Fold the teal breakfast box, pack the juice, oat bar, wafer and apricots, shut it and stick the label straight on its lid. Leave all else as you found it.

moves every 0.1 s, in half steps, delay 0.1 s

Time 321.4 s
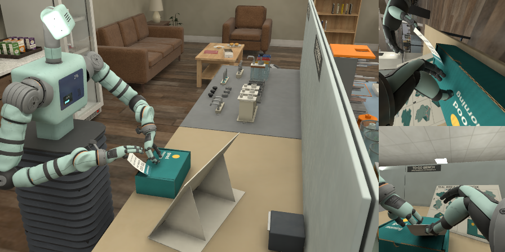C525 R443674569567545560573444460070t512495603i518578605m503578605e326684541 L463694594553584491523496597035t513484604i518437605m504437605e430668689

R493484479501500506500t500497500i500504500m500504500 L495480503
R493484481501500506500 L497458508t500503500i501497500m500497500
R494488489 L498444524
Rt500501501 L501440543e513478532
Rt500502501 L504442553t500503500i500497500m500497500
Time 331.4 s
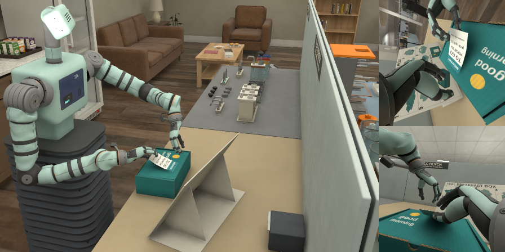C525 R459686586571548552569437465016t513525604i517553605m503554605e341689555 L487684595545589494523495597035t513484604i518437606m504437605e443653684

R494520501t501501501
R496512499
hold
R498496502
Rt500500499
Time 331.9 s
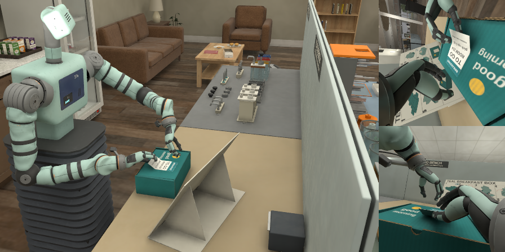C525 R458691586571548552569437465015t513526605i517553605m503554605e340689556 L485686594553585492523495597035t513484604i518437606m504437605e441656686

hold
Rt500499499
hold
hold
Rt499499500 L485506490
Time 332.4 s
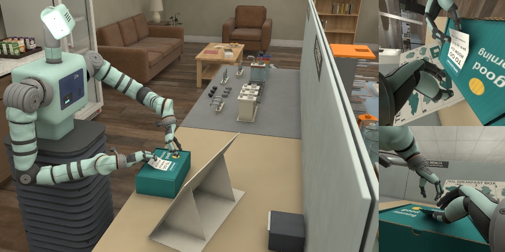C525 R458691587570548552569437465015t513525604i517553605m503554605e340689556 L485686594552585492523495597035t513484604i518437606m504437605e441656686

L473516480
L469520479
L473522482
L483522489
L492518497
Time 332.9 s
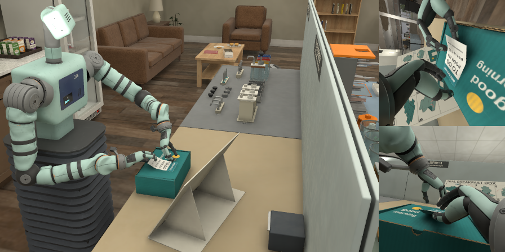C525 R458691587571548552569437465016t513524604i517553605m503554605e340689556 L480691590553585492523495597035t513484604i518437606m504437605e439660683

L496510501
hold
Rt500501501
hold
hold
